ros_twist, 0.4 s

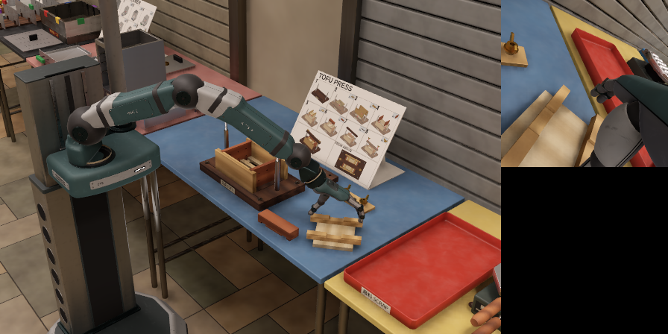R 618 492 889, 0 4 -100, 79 62 2, 96, tips 15 -27 115, 21 121 115, 4 121 116. Base. Camera 1645 -672 1965, -67 54 -51, 63 77 -1

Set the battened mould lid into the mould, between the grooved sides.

twist: {linear: {x: 0.002, y: 0.002, z: -0.115}, angular: {x: 0.00, y: 0.00, z: 0.00}}
gripper: {position: 0.096}
thumb: {thumb_x: 0.000, thumb_y: 0.000, thumb_z: 0.000}
index: {index_x: 0.000, index_y: 0.000, index_z: 0.000}
middle: {middle_x: 0.000, middle_y: 0.000, middle_z: 0.000}
cmd_vel: {linear: {x: 0.000, y: 0.000}, angular: {z: 0.000}}
